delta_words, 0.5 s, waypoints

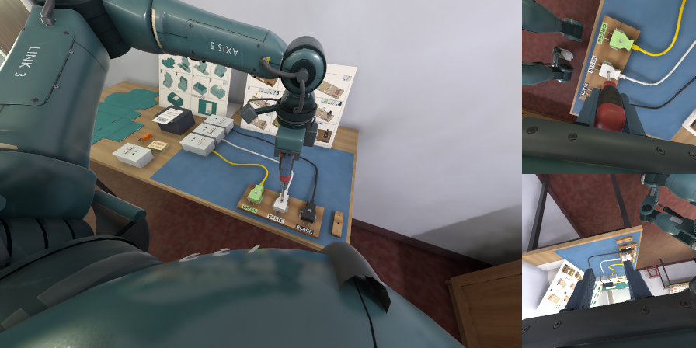R 497 236 176, -61 75 27, -39 1 -92, 44. L 60 294 285, 0 100 0, 26 0 97, 29. Base. Head 23 49. Camera 481, 0 75 66, 100 0 0

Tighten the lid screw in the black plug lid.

R away 1 ccw 1 L right 1 down 1 away 1 cw 36 close 29 B500500500 E500500
